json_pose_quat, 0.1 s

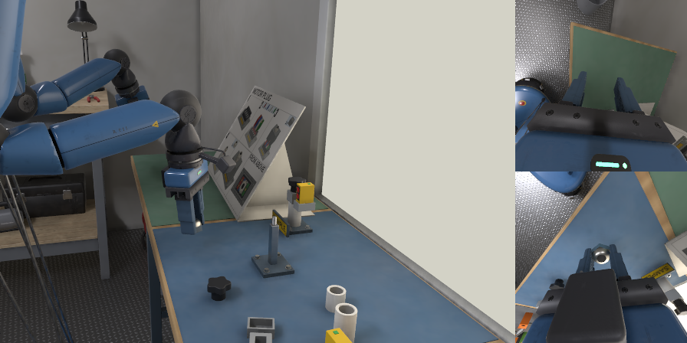R 328 -263 55, 10 -2 -100, 84 54 7, 31. L 555 344 124, 42 12 -90, 84 -42 34, 52. Base. Camera -125 -941 410, 65 71 -29, 74 -67 3
{"right": {"position": [0.328, -0.263, 0.055], "rotation": [0.046, 0.478, 0.877, 0.016], "gripper": 0.031}, "left": {"position": [0.555, 0.344, 0.124], "rotation": [0.067, 0.814, 0.536, 0.211], "gripper": 0.052}, "base": [0.000, 0.000, 0.000]}

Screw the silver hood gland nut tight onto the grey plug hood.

{"right": {"position": [0.351, -0.232, 0.093], "rotation": [0.108, 0.431, 0.895, 0.051], "gripper": 0.026}}
